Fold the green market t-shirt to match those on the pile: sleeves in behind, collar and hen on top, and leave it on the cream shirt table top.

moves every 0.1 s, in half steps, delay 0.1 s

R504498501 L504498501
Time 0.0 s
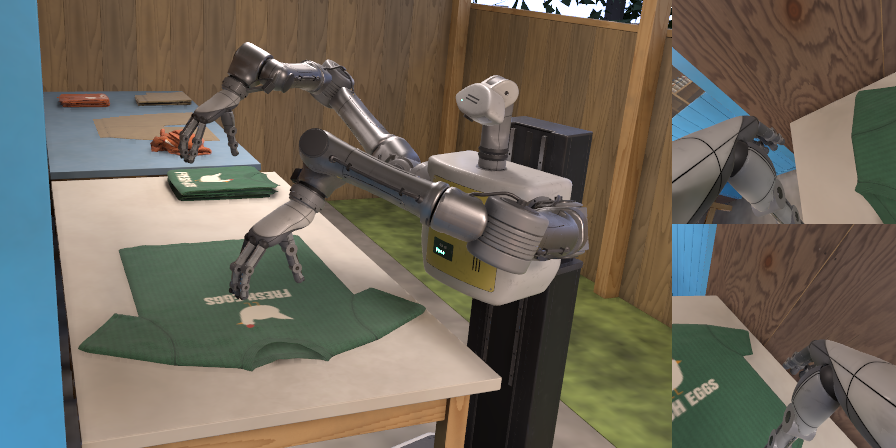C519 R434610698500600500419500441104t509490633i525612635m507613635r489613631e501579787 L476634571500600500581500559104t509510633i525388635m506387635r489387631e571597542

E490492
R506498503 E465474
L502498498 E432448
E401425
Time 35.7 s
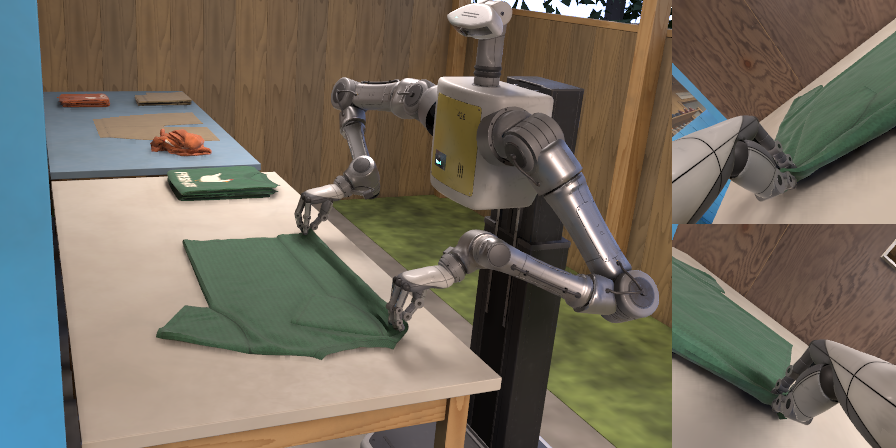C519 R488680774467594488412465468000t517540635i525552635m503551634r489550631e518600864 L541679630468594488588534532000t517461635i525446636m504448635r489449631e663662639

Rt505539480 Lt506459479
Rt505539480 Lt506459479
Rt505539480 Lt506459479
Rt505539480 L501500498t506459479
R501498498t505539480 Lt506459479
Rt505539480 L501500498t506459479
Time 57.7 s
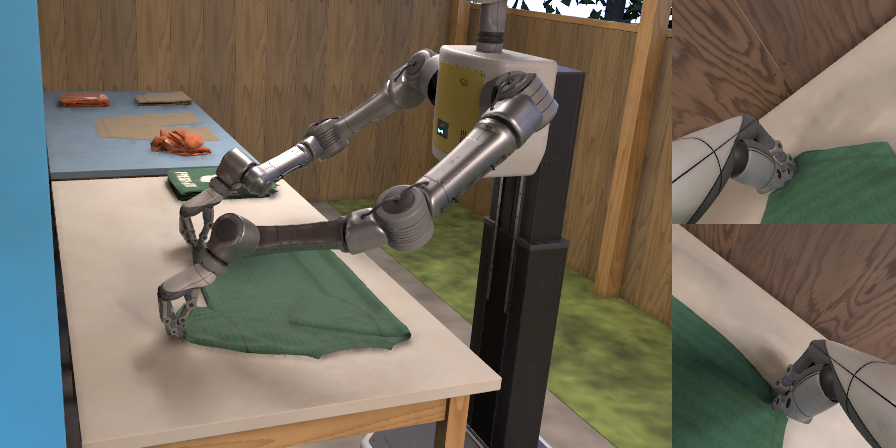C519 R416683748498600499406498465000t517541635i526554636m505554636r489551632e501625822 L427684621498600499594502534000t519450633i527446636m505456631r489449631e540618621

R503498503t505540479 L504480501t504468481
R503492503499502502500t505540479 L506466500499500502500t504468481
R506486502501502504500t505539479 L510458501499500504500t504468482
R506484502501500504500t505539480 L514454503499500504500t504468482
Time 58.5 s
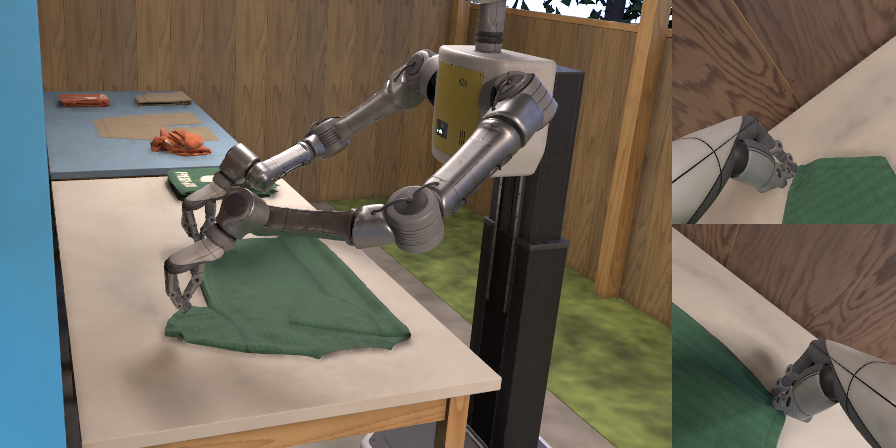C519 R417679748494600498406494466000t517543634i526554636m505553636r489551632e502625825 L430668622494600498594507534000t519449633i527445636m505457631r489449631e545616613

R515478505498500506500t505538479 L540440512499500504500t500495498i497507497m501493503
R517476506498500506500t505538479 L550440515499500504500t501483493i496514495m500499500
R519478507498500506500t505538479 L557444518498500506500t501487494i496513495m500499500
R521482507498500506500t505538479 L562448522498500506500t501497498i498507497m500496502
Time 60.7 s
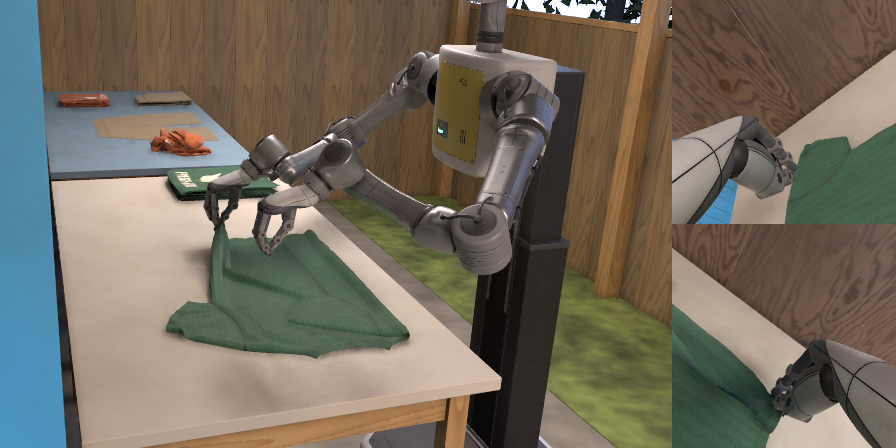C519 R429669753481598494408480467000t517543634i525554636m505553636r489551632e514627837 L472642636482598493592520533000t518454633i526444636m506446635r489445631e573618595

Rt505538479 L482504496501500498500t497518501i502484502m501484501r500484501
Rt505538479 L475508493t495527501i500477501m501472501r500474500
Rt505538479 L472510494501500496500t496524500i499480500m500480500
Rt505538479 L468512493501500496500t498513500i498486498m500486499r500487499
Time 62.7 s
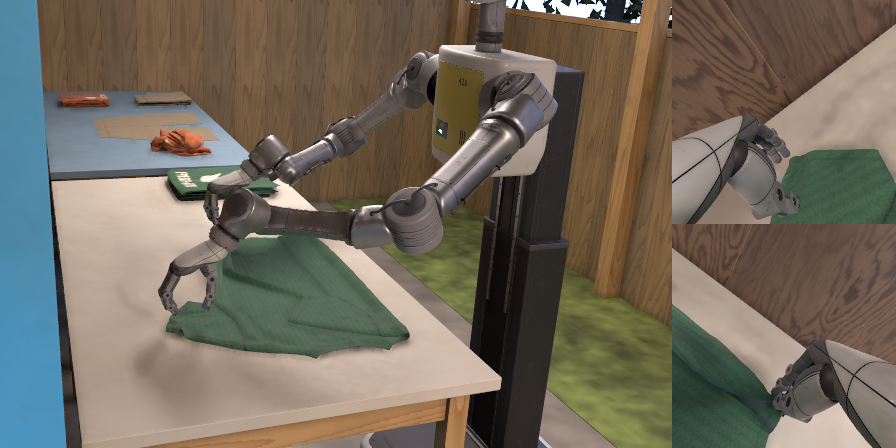C519 R429669754481598494408480467000t517543634i525554636m505553636r489551632e514627837 L432674627499600499594501534050t513483634i525416636m506416636r489416631e544617615

Rt505538479 L498530499
Rt505538479 L503520499
Rt505538479 L503506499
Rt505538479
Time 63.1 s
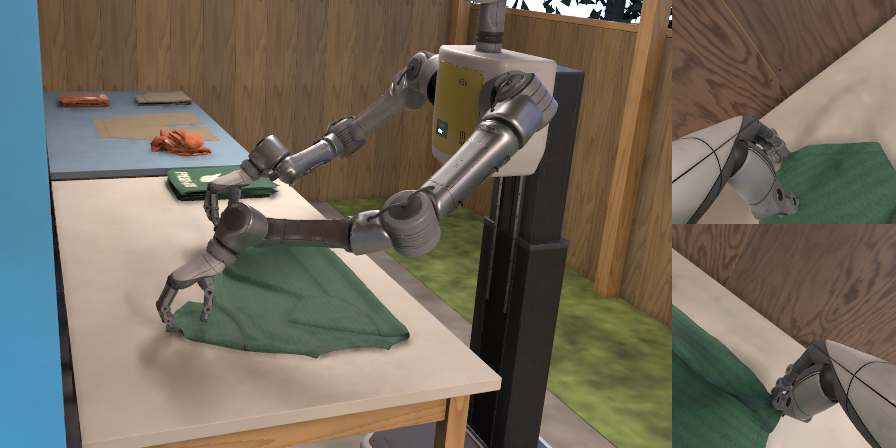C519 R429669754481598494408480467000t517543634i525554636m505553636r489551632e515627837 L431680626498600499594502534050t513483634i525416636m506416636r489416631e543620618

Rt505538479
Rt505538479
Rt505538479 L504498501
Rt505538479 L507500505
Rt505538479 L507504509
Rt505538479 L509506512e499500504
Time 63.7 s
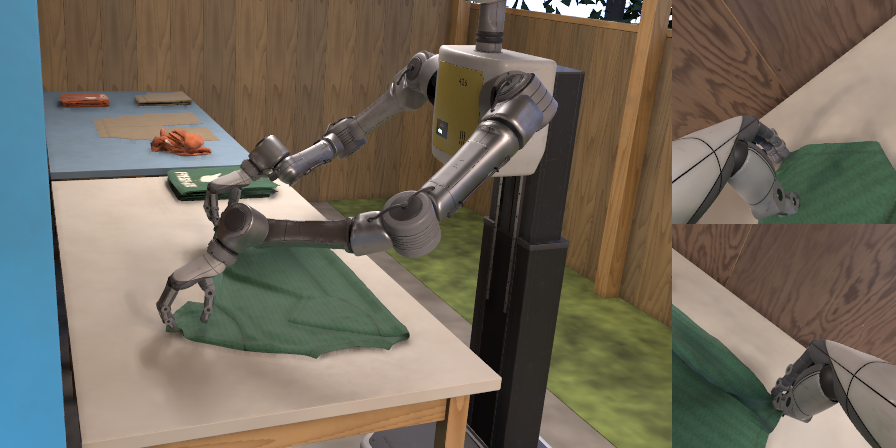C519 R429669754481598494408480467000t517543634i525554636m505553636r489551632e514627837 L431680627498600499594502534050t513483634i525416636m506416636r489416631e544620618

Rt505538479 L509506510
Rt505538479 L508502507500498500500
Rt505538479
Rt505538479
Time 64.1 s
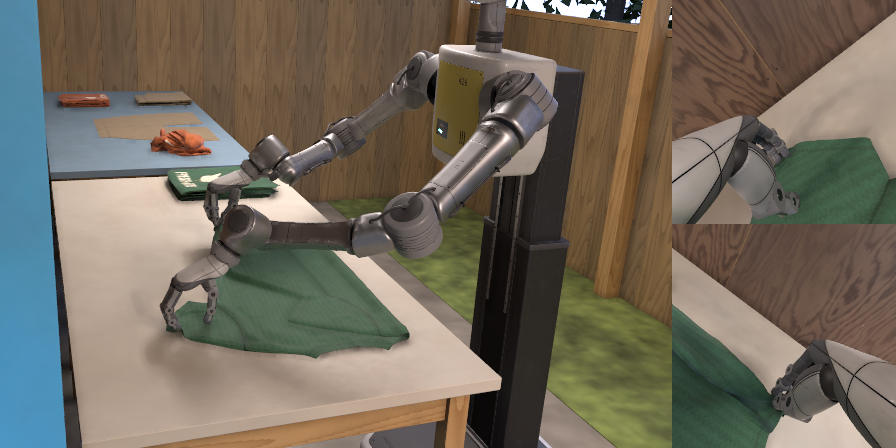C519 R429669754481598494408480467000t517543634i525554636m505553636r489551632e515627837 L433682629498600499594502534050t513483634i525416636m506416636r489416631e544621618

Rt505538479
Rt505538479 L502498501
Rt505538479
Rt505538479
Rt505538479 L503500499
Rt505538479 L503502499
Rt505538479 L503504499
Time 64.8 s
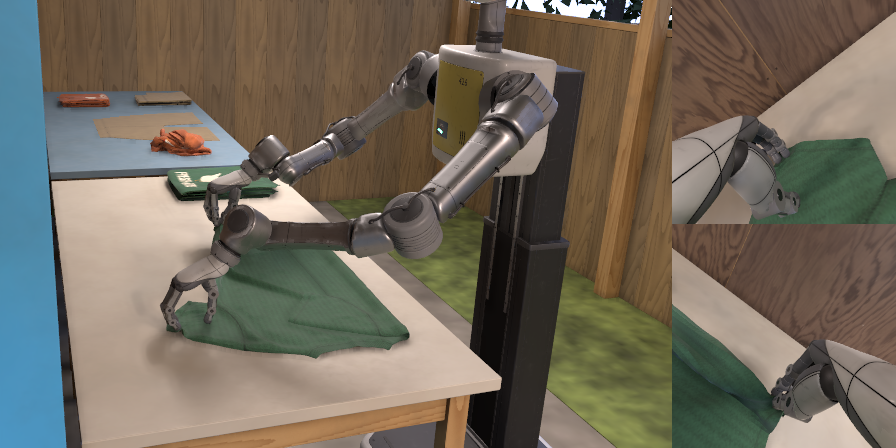C519 R429669754481598494408480467000t517543634i525554636m505553636r489551632e515627837 L433682629498600499594502535050t513483634i525416636m506416636r489416631e544621618

Rt505538479 L502504501
Rt505538479 L504504501
Rt505538479 L504504499
Rt505538479 L503506499
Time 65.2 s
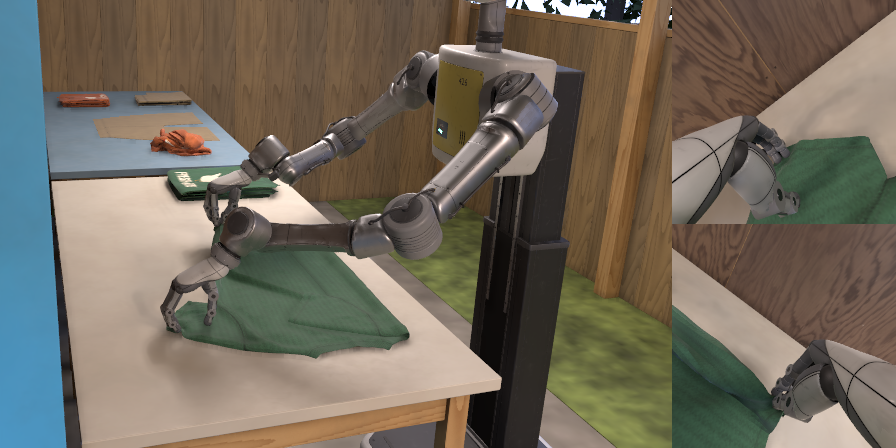C519 R429669754481598494408480467000t517543634i525554636m505553636r489551632e515627837 L433683629498600499594502535050t513482634i525416636m506416636r489416631e544621619

Rt505538479 L503506499
Rt505538479
Rt505538479
Rt505538479
Rt505538479 Li500499500
Rt505538479 Lt500500501
Rt505538479
Rt505538479 Li500500499
Rt505538479 Lt500497500i500503500m500503500r500503500
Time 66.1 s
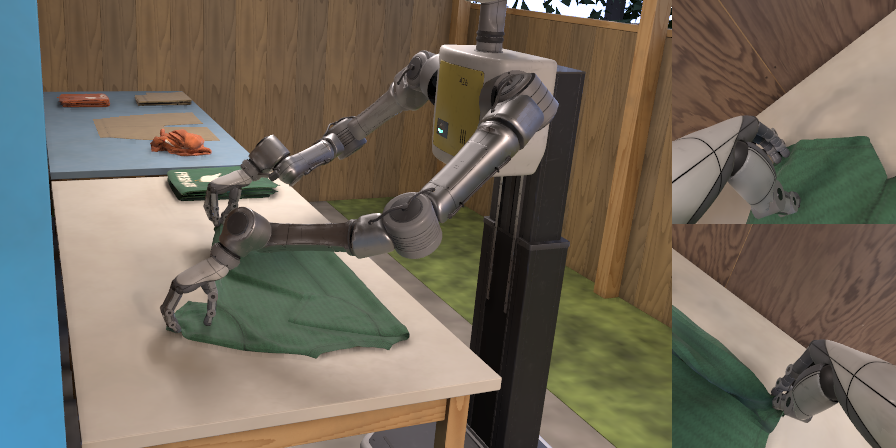C519 R429669754481598494408480467000t517543634i525554636m505553636r489551632e514627837 L433683629498600499594502535050t513482634i525416636m506416635r489416631e544621619

Rt505538479 Lt501495500i500505500m500505500r500505500
Rt505538479 Lm500505500r500505500
Rt505538479 Lt501495500i500505500m500505500r500505500
Rt505538479 L503504499t501494500i500505500m500505500r500505500
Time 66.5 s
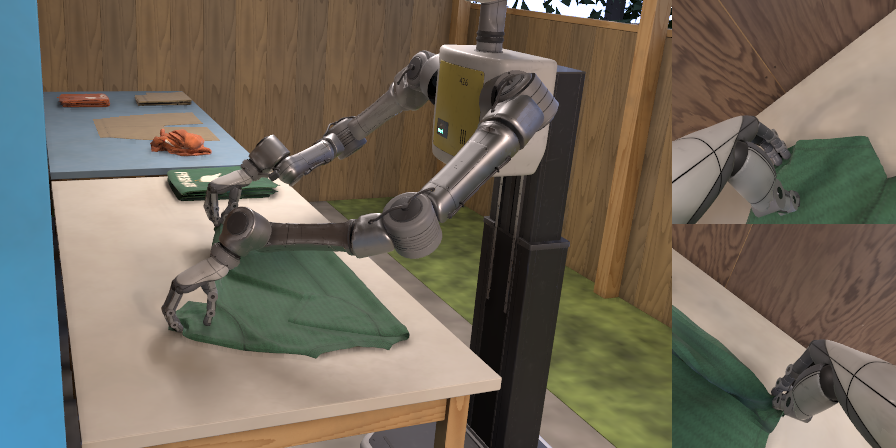C519 R429669754481598494408480467000t517543634i525554636m505553636r489551632e514627837 L433683629499600499594502535044t513481635i525420635m506421635r489421631e544621619

Rt505538479 Li500505500m500505500r500505500
Rt505538479 Lt501494500i500505500m500505500r500505500
Rt505538479 Lt501493500i500505500m500505500r500505500
Rt505538479 Lt501493500i500505500m500505500r500505500
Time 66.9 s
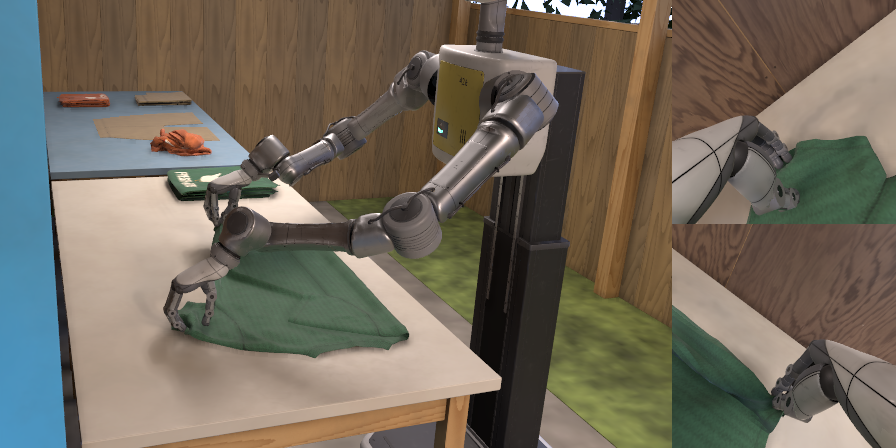C519 R429669754481598494408480467000t517543634i525554636m505553636r489551632e514627837 L433683629499600499594502535035t514478635i525427636m506427635r489427631e544621619

Rt505538479 Lt501492500i500505500m500505500r500505500
Rt505538479 Lt501492499i500505500m500505500r500505500
Rt505538479 Lt501492499i500506500m500505500r500505500
Rt505538479 Lt501493500i500506500m500506500r500505500
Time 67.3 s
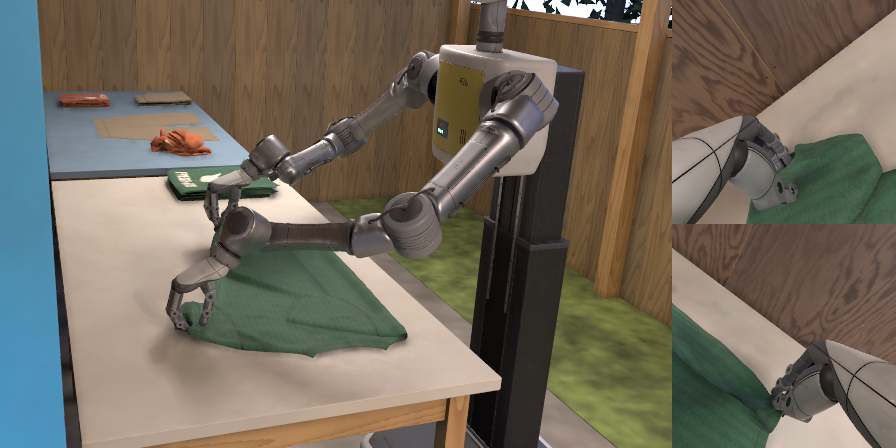C519 R429669754481598494408480467000t517543634i525554636m505553636r489551632e514627837 L433683629499600499594502535023t515472635i525433636m506433636r489433631e544621619

Rt505538479 Lt501494500i500506500m500506500r500505500
Rt505538479 Lt501494500i500506500m500506500r500505500
Rt505538479 Lt501492500i500506500m500506500r500505500
Rt505538479 Lt501492499i500507499m500506499r500506500
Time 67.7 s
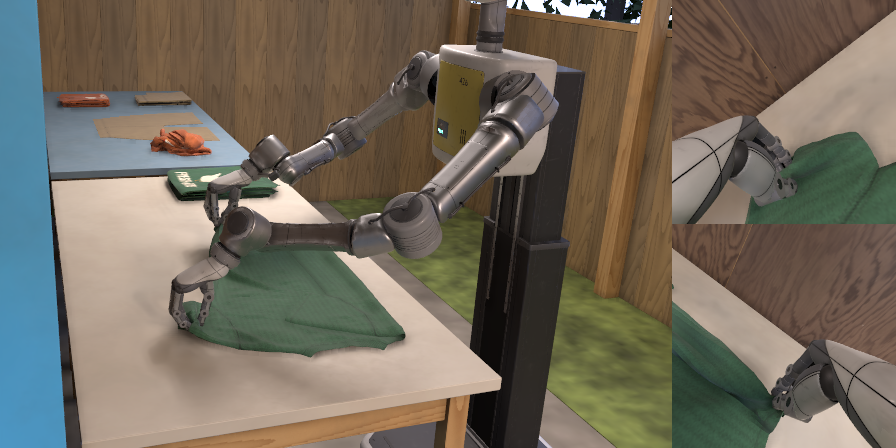C519 R429669754481598494408480467000t517543634i525554636m505553636r489551632e514627837 L433683629498600499594502535009t516466635i525441636m506441636r489440632e544621619

Rt505538479 Lt501491499i500507499m500506499r500506500
Rt505538479 Lm500506500r500506500
Rt505538479 Lt502484495i498507497m500504498
Rt505538479 Lt504469487i496515493m499508495
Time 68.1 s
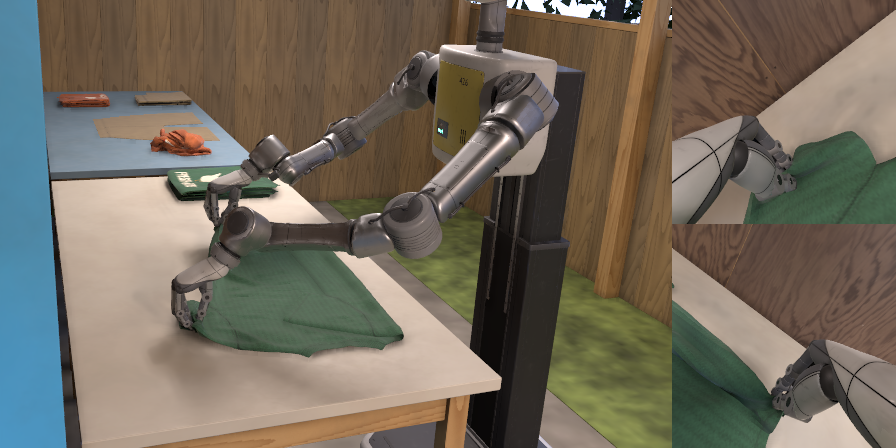C519 R429669754481598494408480467000t517543634i525554636m505553636r489551632e514627837 L433683629498600499594502535001t516463636i526446636m507446636r489447632e544621619

Rt505538479 Lt506456478i494522489m499512492
Rt505538479 Lt506458479i492521490
Rt505538479 Lt506459479i491519490
Rt505538479 Lt506459479i493522489m497513493
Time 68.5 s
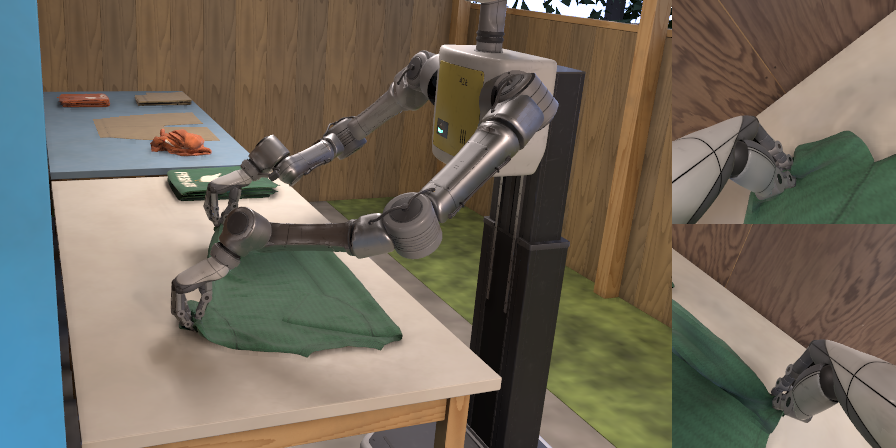C519 R429669754481598494408480467000t517543634i525554636m505553636r489551632e514627837 L433683629498600499594502535000t517460635i526447635m508445636r489449632e544621619

Rt505538479 Lt506459478
Rt505538479 Lt506459478
Rt505538479 L503506497t506459478i493523488
Rt505538479 Lt506459479
Rt505538479 Lt506459479
Rt505538479 Lt506459479m496514493
Rt505538479 Lt506458478
Rt505538479 Lt506458478
Rt505538479 Lt506458478
Rt505538479 Lt506458478
Rt505538479 Lt506458478
Rt505538479 Lt506458478
Rt505538479 L503504499t506458478
Rt505538479 Lt506458478
Rt505538479 Lt506458479
Rt505538479 L504506499t506458478
Rt505538479 Lt506458478
Rt505538479 Lt506458478
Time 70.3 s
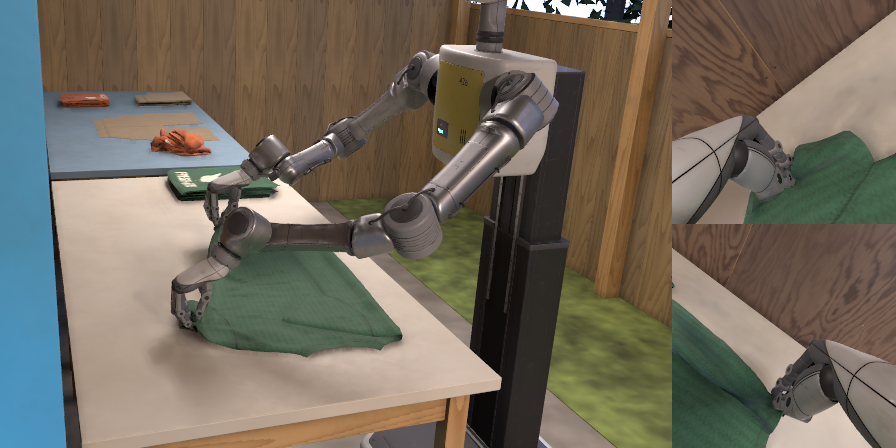C519 R429669754481598494408480467000t517543634i525554636m505553636r489551632e514627837 L433683629498600499594502535000t517459635i526446636m509445636r489449632e544621619

Rt505538479 Lt506458478
Rt505538479 Lt506458478
Rt505538479 L503504497t506458478
Rt505538479 Lt506458478
Rt505538479 Lt506458478
Rt505538479 Lt506458478
Rt505538479 Lt506458478
Rt505538479 Lt506458478
Rt505538479 L503494499t506458478
Rt505538479 L504484499499500502500t506458478
Rt505538479 L506474500499500504500t506458478
Rt505538479 L512464502498500506500t506458478
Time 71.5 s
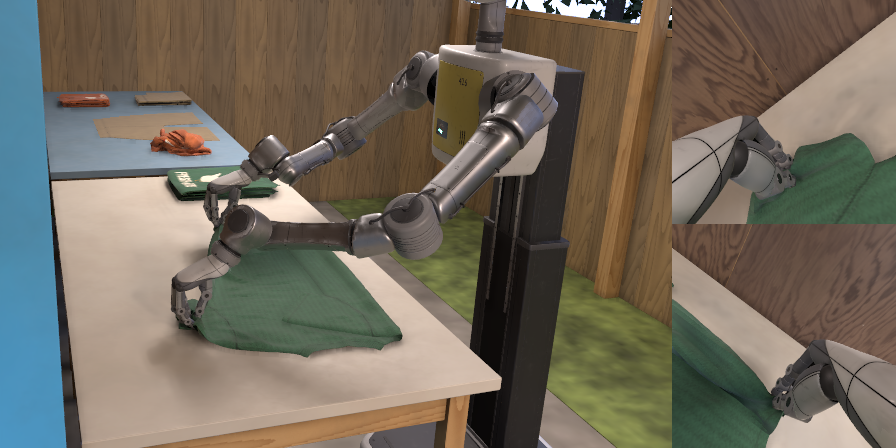C519 R429669754481598494408480467000t517543634i525554636m505553636r489551632e514627837 L433682629497600499594503535000t517459635i526447636m509445636r489449632e544621619

Rt505538479 L515456501498500506500t506458478
Rt505538479 L518452502498502506500t506458478
Rt505538479 L523448506499502504500t506458478
Rt505538479 L533446508498500506500t506458478
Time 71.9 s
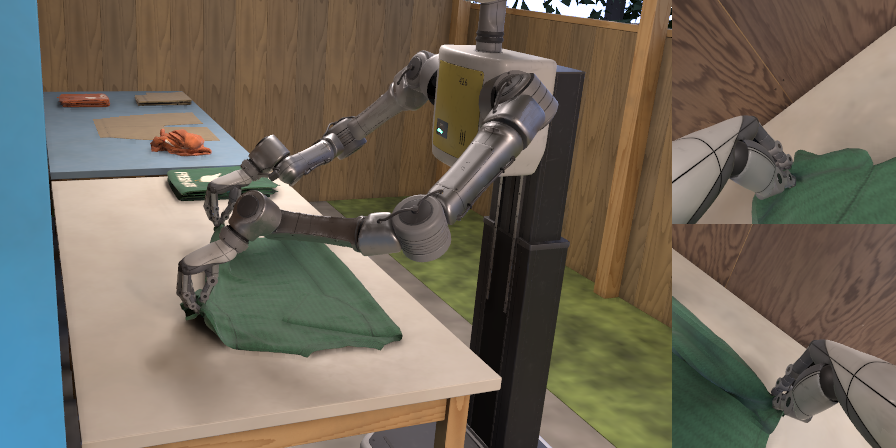C519 R429669754481598494408480467000t517543634i525554636m505553636r489551632e515627837 L436672630493600497594507534000t517459635i526447636m509445636r489449632e548621614

Rt505538479 L543444511498500506500t506458479e528494470
Rt505538479 L552446516498500506500t506458479e533494467
Rt505538479 L559448519498500506500t506458478e534498470
Rt505538479 L563456520498500506500t506458478e539504474
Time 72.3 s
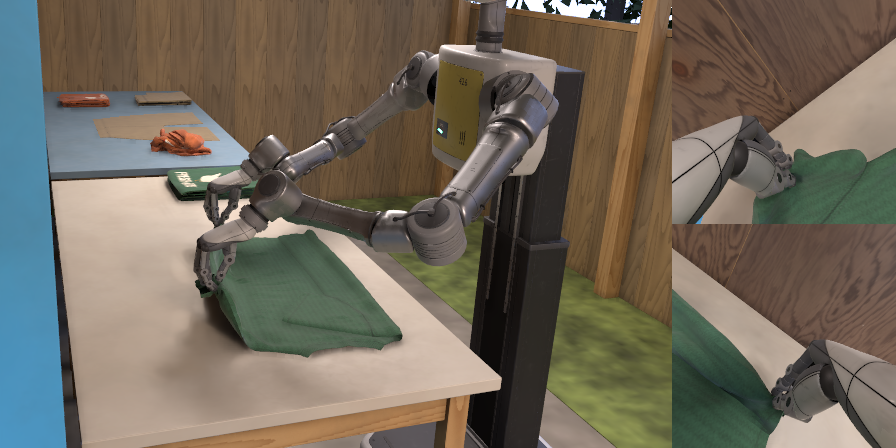C519 R429669754481598494408480467000t517543634i525554636m505553636r489551632e515627837 L445661633488599495593513534000t517459635i526446636m509445636r489449632e555620607

Rt505538479 L563464520498500506500t506458478e537506479
Rt505538479 L563474520499500504500t506458478e536508483
Rt505538479 L559480519499500504500t506458478e534510487
Rt505538479 L552486516499500504500t506458478e529508489
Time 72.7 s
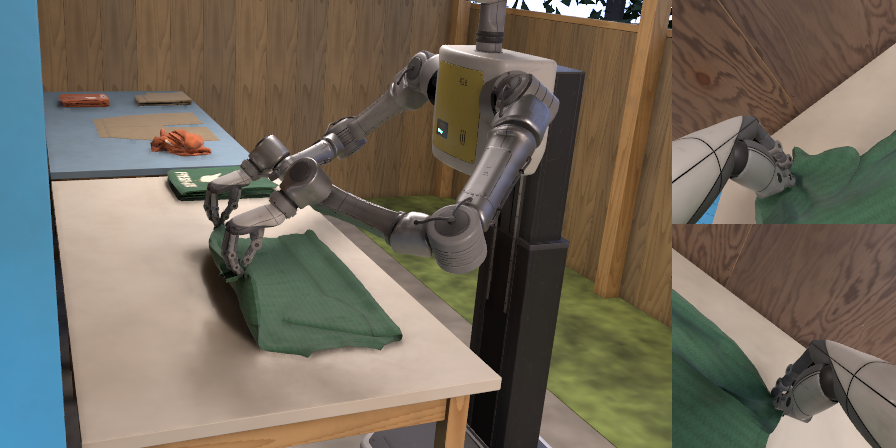C519 R429669754481598494408480467000t517543634i525554636m505553636r489551632e514627837 L456654636484599494593517534000t517459635i526446636m509445636r489449632e563621602

Rt505538479 L548492515499500504500t506458478e526508492
Rt505538479 L542494513t506458478
Rt505538479 L534496512499500502500t506458478
Rt505538479 Lt506458478
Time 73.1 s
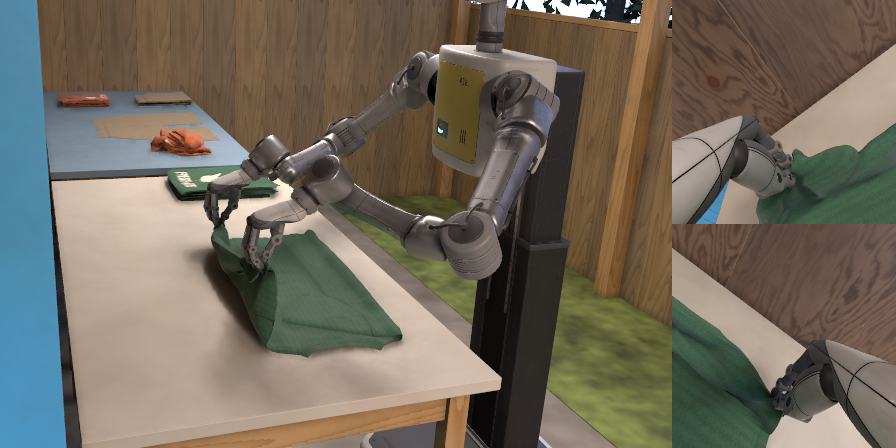C519 R429669754481598494408480467000t517543634i525554636m505553636r489551632e514627837 L467652640481598493592520534000t517459635i526446636m509445636r489449632e570623600

Rt505538479 L506500500t506458478
Rt505538479 Lt506458478
Rt505538479 Lt506458478
Rt505538479 Lt506458478
Rt505538479 Lt506458478
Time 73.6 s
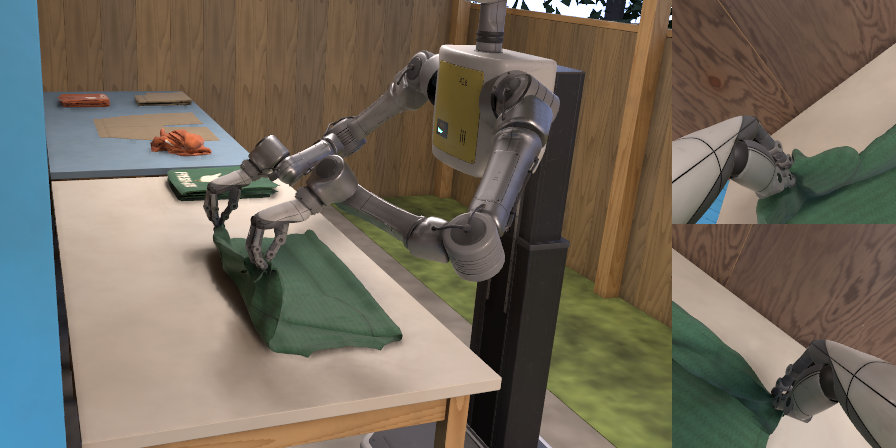C519 R429669754481598494408480467000t517543634i525554636m505553636r489551632e514627837 L468652640481598493592521534000t517459635i526446636m509445636r489449632e571624600

Rt505538479 Lt506458478
Rt505538479 Lt506458478
Rt505538479 Lt506458478
Rt505538479 Lt506458478
Rt505538479 Lt506458478
Rt505538479 Lt506458478
Rt505538479 Lt506458478
Rt505538479 Lt506458478
Rt505538479 Lt506458478
Rt505538479 L506498502t506458478
R506498502499500504500t505538479 L514498503499500502500t506458478
R511498504498500506500t505538479 L522500504498500506500t506458478
R513498505498500506500t505538479 L528502506498500506500t506458478
